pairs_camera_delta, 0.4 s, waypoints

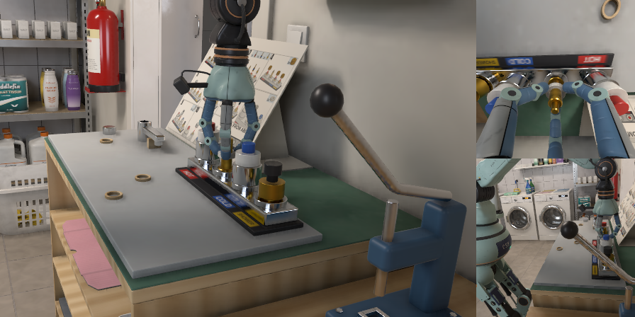R -20 -17 897, -5 96 26, 7 -26 96, 27, tips 0 -21 146, 18 11 146, -19 11 146. Base. Camera 325, 5 -96 -28

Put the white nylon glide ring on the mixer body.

position x=-1 y=+21 z=+6 rotation rx=+0.0 ry=+0.0 rz=-0.1 grip=-15 thumb thumb_x=+0 thumb_y=+10 thumb_z=-5 index index_x=-13 index_y=-7 index_z=-6 middle middle_x=+12 middle_y=-6 middle_z=-6
